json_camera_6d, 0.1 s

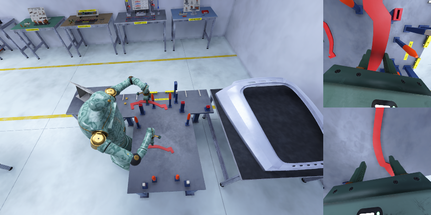R -95 358 1420, 5 62 79, 2 79 -62, 66. L -152 -70 1481, 5 59 80, 14 -80 58, 36. Base. Camera 1481, -4 -60 -80
{"right": {"position": [-0.095, 0.358, 1.420], "rotation": [0.999, -0.043, -0.024, 0.019, 0.787, -0.617], "gripper": 0.066}, "left": {"position": [-0.152, -0.070, 1.481], "rotation": [-0.988, -0.087, 0.126, 0.145, -0.800, 0.582], "gripper": 0.036}, "base": [0.000, 0.000, 0.000]}

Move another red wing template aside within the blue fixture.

{"right": {"position": [-0.094, 0.385, 1.451], "rotation": [0.999, -0.044, -0.026, 0.019, 0.788, -0.616], "gripper": 0.066}, "left": {"position": [-0.151, -0.070, 1.480], "rotation": [-0.988, -0.087, 0.126, 0.145, -0.798, 0.585], "gripper": 0.026}, "base": [0.000, 0.000, 0.000]}
